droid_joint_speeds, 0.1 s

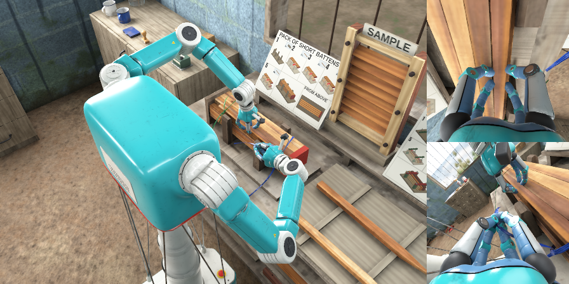R joints 16 29 -29 100 99 -54 102, 400 -53 1017, 8 97 -24, 15 -25 -96, 0, tips 0 -4 125, 7 0 126, 0 4 127, -7 0 127. L joints 95 28 -112 88 90 -51 125, 482 85 973, 16 0 -99, -70 -70 -11, 28, tips 0 24 122, 16 0 122, 0 -16 122, -25 0 123. Torso joints 591. Base. Camera -320 -792 2093, 40 58 -71, 79 -62 -6

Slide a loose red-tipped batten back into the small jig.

[0.00, 0.00, 0.00, -0.01, 0.01, 0.00, -0.01, 1.00, 0.000, 0.000, 0.000, 0.000, 0.000, 0.000, 0.000, 0.000, 0.000, 0.000, 0.000, 0.000, -0.01, -0.09, 0.04, -0.11, 0.04, -0.04, -0.03, 0.90, 0.000, 0.000, 0.000, 0.000, 0.000, 0.000, 0.000, 0.000, 0.000, 0.000, 0.000, 0.000, 0.000, 0.000, 0.000, 0.00]
